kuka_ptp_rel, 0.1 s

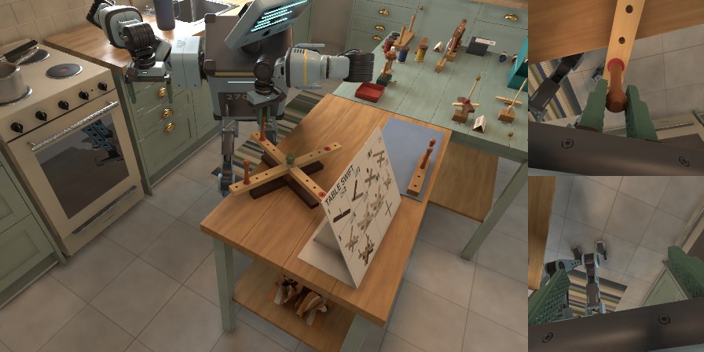R joints 26 127 31 116 132 -90 39, 386 -332 1066, 0 0 -100, 0 -100 0, 110. L joints 148 22 -90 126 -67 84 -48, 334 44 947, 1 0 -100, 50 -87 1, 20. Torso joints 309. Base. Camera 1442 -34 1661, -74 6 -67, 6 100 3

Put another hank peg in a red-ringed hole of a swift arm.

L: PTP_REL {A1 -0.21, A2 -0.02, A3 -0.20, A4 0.14, A5 -0.32, A6 -0.17, A7 0.10}
L: GRIP(18.5)
